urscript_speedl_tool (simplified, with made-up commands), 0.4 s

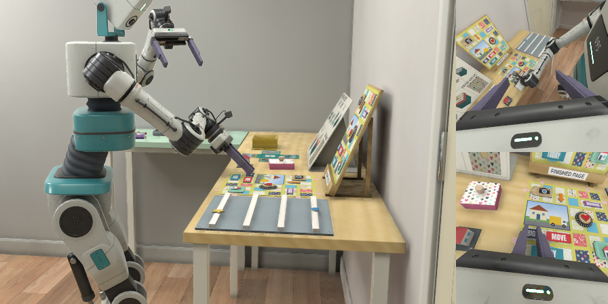R 79 413 1917, 70 71 -9, -14 0 -99, 21. L -163 37 2008, 39 65 -65, -87 3 -50, 128. Base. Camera 1236, 0 18 98, 100 0 0

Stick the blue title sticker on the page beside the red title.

right: speedl(in_tool([0.061, 0.008, -0.042, -0.01, -0.02, -0.01]), a=5)
right: rq_move(134)
left: speedl(in_tool([0.000, 0.000, 0.000, 0.00, 0.00, 0.00]), a=5)
left: rq_move(0)
set_base([0.000, 0.000, 0.000])
